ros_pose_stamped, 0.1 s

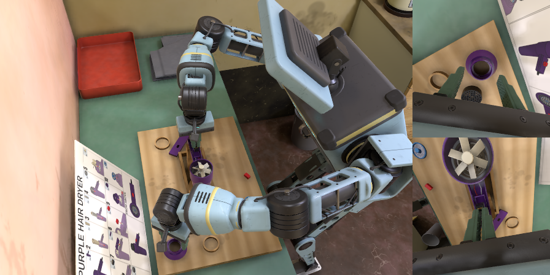R 500 -80 195, -1 -1 -100, 100 -7 0, 5. L 645 177 82, 0 0 -100, 71 -70 0, 62. Base. Camera 711 700 1183, -20 -61 -76, -95 30 0
right_pose: {position: {x: 0.4995, y: -0.0803, z: 0.1955}, orientation: {x: 0.731, y: 0.683, z: -0.006, w: 0.003}}
right_gripper: {position: 0.0046}
left_pose: {position: {x: 0.6453, y: 0.1774, z: 0.0816}, orientation: {x: -0.922, y: -0.387, z: 0.001, w: 0.002}}
left_gripper: {position: 0.0621}
base: {forward: 0.0000, left: 0.0000, turn_left: 0.000}

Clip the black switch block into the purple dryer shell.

right_pose: {position: {x: 0.5001, y: -0.0783, z: 0.1910}, orientation: {x: 0.730, y: 0.684, z: -0.006, w: 0.003}}
right_gripper: {position: 0.0066}
left_pose: {position: {x: 0.6451, y: 0.1774, z: 0.0812}, orientation: {x: -0.922, y: -0.387, z: 0.001, w: 0.002}}
base: {forward: -0.0002, left: 0.0000, turn_left: 0.000}
